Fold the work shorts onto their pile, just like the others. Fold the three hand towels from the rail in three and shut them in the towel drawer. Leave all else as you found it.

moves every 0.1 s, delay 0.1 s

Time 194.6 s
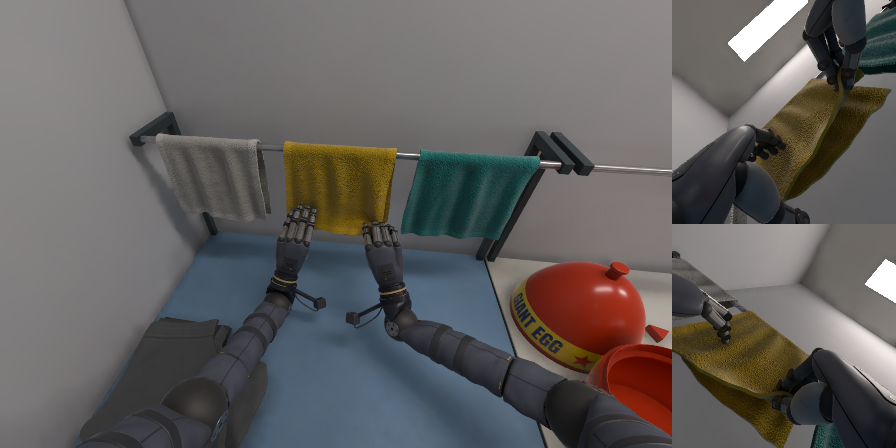C542 R521618373490493599473404490000t517542625i522554627m502551626r487547622l472549609e588618277 L484623385519475595477593529084t515503624i521404626m504404625r487404622l472405607e449623280 E500542

L499489500r501502500l500501500e491504495
R499500498 L498493496497500500500t500494501i500503500m500502500r501505500l500503501e488511486
R499499497 L498496491495500501500t500497500m500503500r500503500
R500499496 L497497486494500501500t500496500i500504500m500505500r500503500
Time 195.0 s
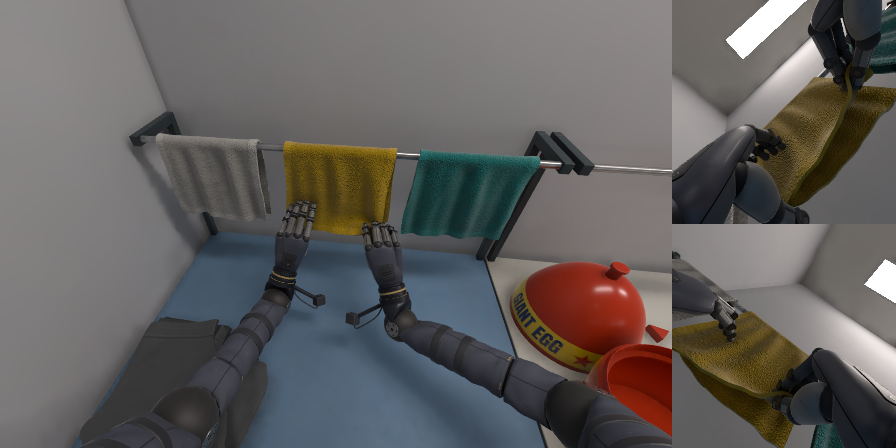C542 R521618373490493599473404490000t517542625i522554627m502551626r487547622l472549609e588618276 L484619384519477596477594527080t515500625i521406626m504405625r488407622l473410609e446625277 E500542

R500499494 L496497483493500501500t500498500i500504500m500505500r500505500l499500500
R500498493499500500500 L496496483493500501500t500496500i500504500m500505500
R500498492498500499500 L496495484494500501500i500504500m500505500r500505500l499502500
R500498491498500499500 L496495485495500501500t500497500i500504500m500505500r500504500
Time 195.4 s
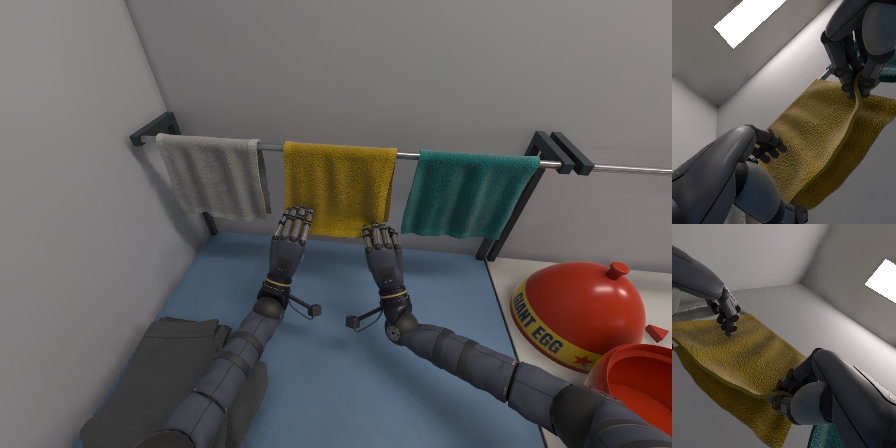C542 R521618371490493599473404491000t517542625i522554627m502551626r487547622l472549609e590618275 L482618379519487597476595518072t515497625i521410625m504410625r488411622l473412610e440631264 E500542

R500498490 L496496485495500501500t500497500i500505500m500505500r500505500l500501499
R499498491499500500500 L496496488496500501500t500497500i500504500m500504500l500498499
R499498493499500500500 L498497491497500501500t500497500i500504500m500503500l499497498
Lt500497500l499497498
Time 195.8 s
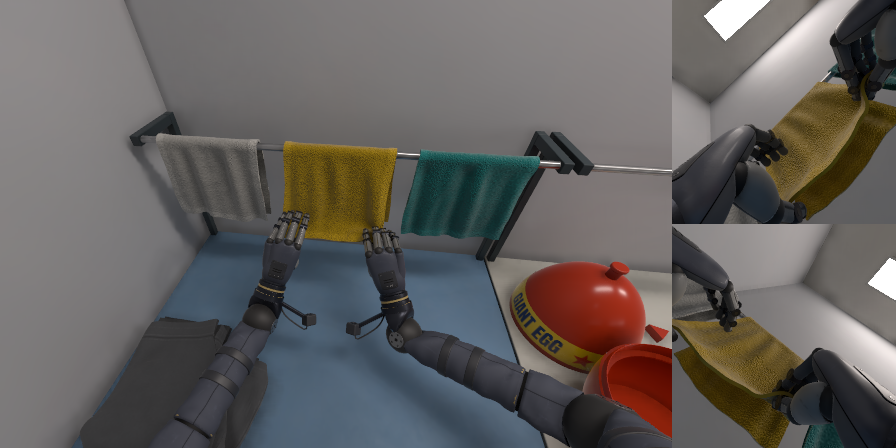C542 R521617367490496599472404493000t517542625i522554627m502551626r487547622l472549609e592619272 L481617372519495598474596510063t515493625i521415625m504416625r488417622l474417611e436634255 E500542

L500500499t500496500l499492498
L500499500500500500500t500496500i500503500m500502500r500505500
R500500500 Lt501489499i500507499m500504499r500506500
L499500500t500499500i500499500m499500500r500499500l499502500
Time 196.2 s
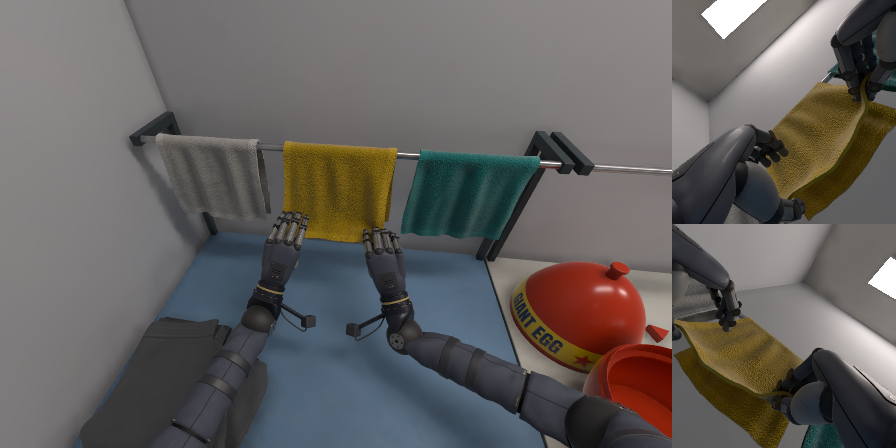C542 R521617366490496599473404494000t517542625i522554627m502551626r487547622l472549609e593619272 L481616371519496598473596509057t515489625i521418625m504418625r488418622l473412610e435635253 E500542

Li500498500m500499500l499502500
hold
Li500499500l500501500
Lm500499500l501502500
Lt500498500i500501500m500501500r500506500l501507500
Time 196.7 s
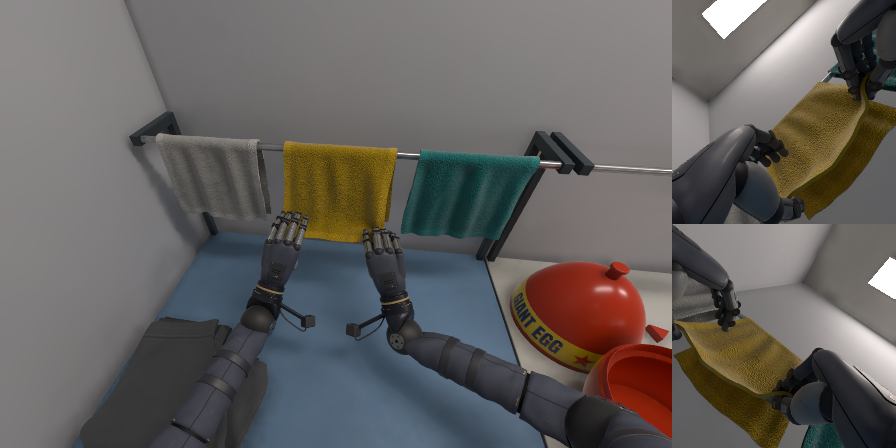C542 R521617366490496599473404494000t517542625i522554627m502551626r487547622l472549609e593619272 L480616371519496598473596509055t515488625i521418625m504418625r488417622l472413609e435635253 E500542

Lt500492499i500504500m500502500l500508500
L500499501t500496500i500505500m500505500r500504500l500504500
Lt501491499i500506500m500503500r500503500l500504500
L499499501t500500501i500501500m500501500l500501500
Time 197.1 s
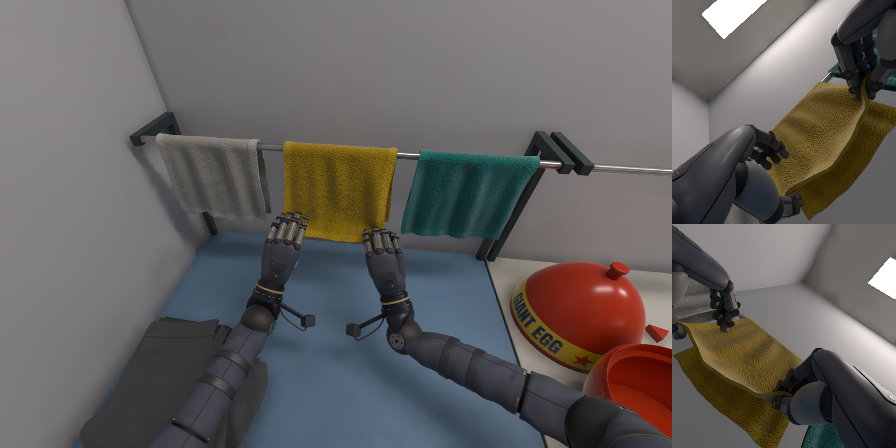C542 R521617366490496599473404494000t517542625i522554627m502551626r487547622l472549609e593619272 L480616371519496598473596509046t515483624i521422625m504421625r488423622l472421609e435635254 E500542

L499499501t500497500i500502500m500501500r500505500l500505500
L499499501t500489498i500507499m500505499r500505500l500505500
L499499501t500497500i500504500m500505500r500502500l500503500
Lt500498500i500505500m500504500r500503500l500503500
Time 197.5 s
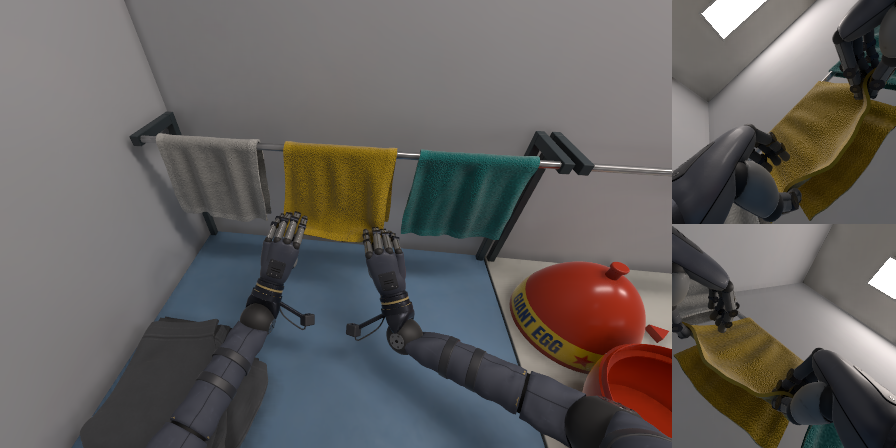C542 R521617366490496599473404494000t517542625i522554627m502551626r487547622l472549609e593619272 L480616372519496598473596509039t515478624i521426625m504423625r488427622l472425609e435635254 E500542

L499499501m500504501
Lt500497500i500504500m500504500r500504500l500504500
Lt500497500i500503500m500505500
L499500501t500496500i500504500m500505500r500505500l500505500
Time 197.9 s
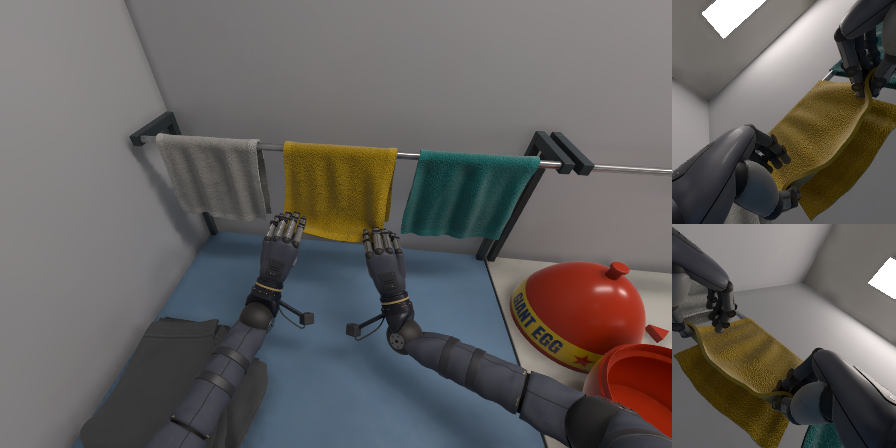C542 R521617366490496599473404494000t517542625i522554627m502551626r487547622l472549609e593619272 L480616372519496598473596509030t515475624i521431625m504430625r488431622l472429609e435634254 E500542

Lt500497500i500504500m500505500
L499501500t500496500i500504500m500505500r500505500l500505500
L500502500t500496500i500504500m500504500
L500503500t500494498i500503499m500501499r500505500l500505500
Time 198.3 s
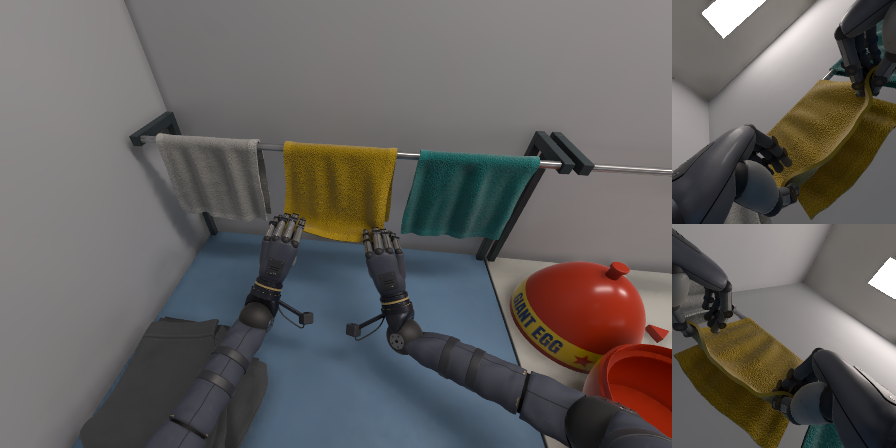C542 R521617366490496599473404494000t517542625i522554627m502551626r487547622l472549609e593619272 L479616373519496598473596509022t515472624i521435625m504435625r488435622l472433609e434634255 E500542

L499503500t499500500i500501500m500501500r500502500l500502500
L499503500t500497500i500504500m500504500r500505500l500505500
L499502500t500499501i500503501m500504501
L500502500t500497500i500504500m500505500
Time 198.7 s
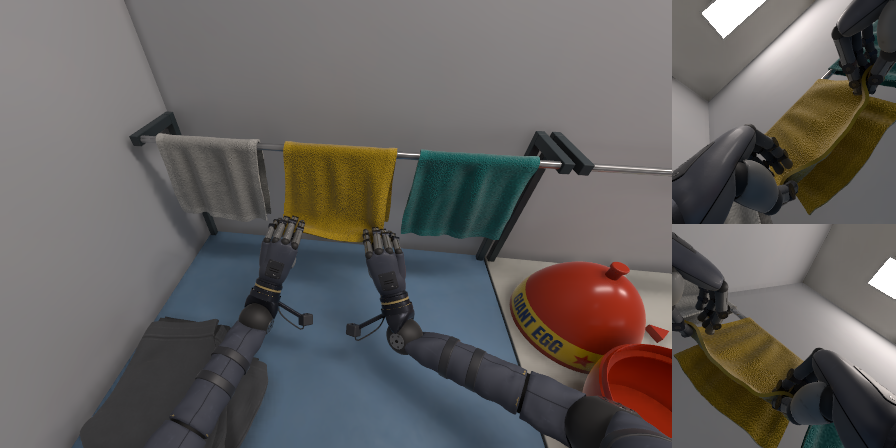C542 R521617366490496599473404494000t517542625i522554627m502551626r487547622l472549609e593619272 L479617373519496598473596509016t515468624i521438625m504438625r488440622l472438609e434634255 E500542

L500501500t500496500i500503500
Lt500493498i500504499m500502499r500504500l501504500
Lt500500501i500501500m500501500r500502500l501502500
Lt500497500i500504500m500504500r500505500l500506500
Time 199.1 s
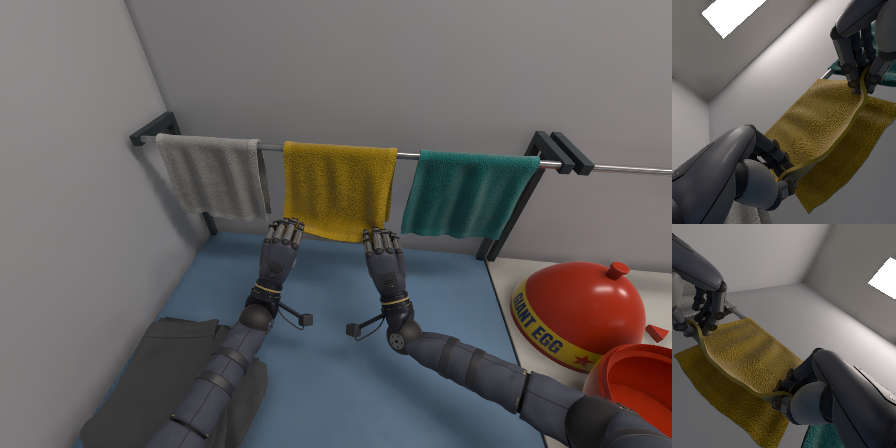C542 R521617366490496599473404494000t517542625i522554627m502551626r487547622l472549609e593619272 L479618373519496598473596509006t515463624i521443625m504442625r488443622l472442609e434634255 E500542

Lt500498501r500505500l500506500
Lt500495500i500505500m500505500r500505500
Lt500495500i500506500m500505500r500505500l500505500
Lt500493500i500506499m500505500r500504500
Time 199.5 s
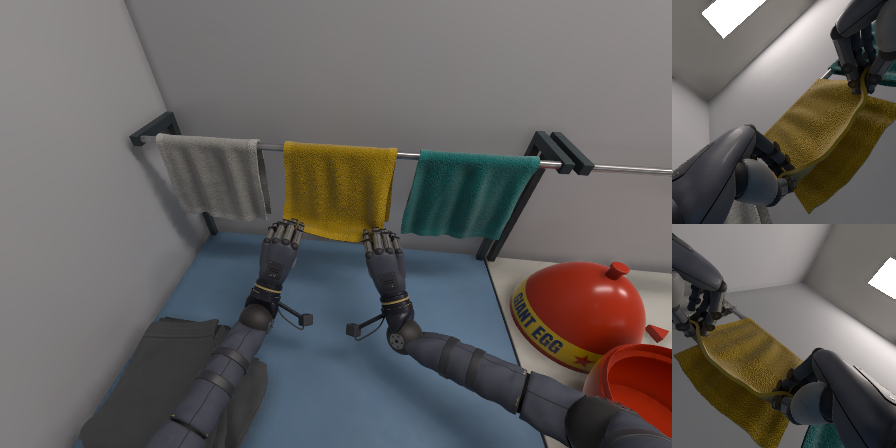C542 R521617366490496599473404494000t517542625i522554627m502551626r487547622l472549609e593619272 L479618373519496598473596509002t515463625i521446626m504446626r488450622l472449610e434634255 E500542

Lt500494499i500507498m500506499
Lt500491497m500503498
Lt502477491i499513495m500507496
Lt503464483i498519491m501510494
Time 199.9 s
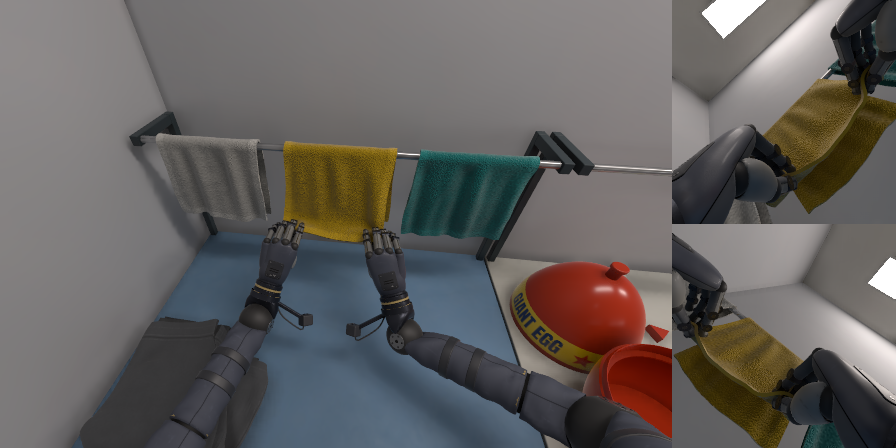C542 R521617366490496599473404494000t517542625i522554627m502551626r487547622l472549609e593619272 L479618373519496598473596509000t515463626i522448626m504448626r488453622l472451610e434634255 E500542

Lt504460479i497522490m501511494
hold
hold
hold
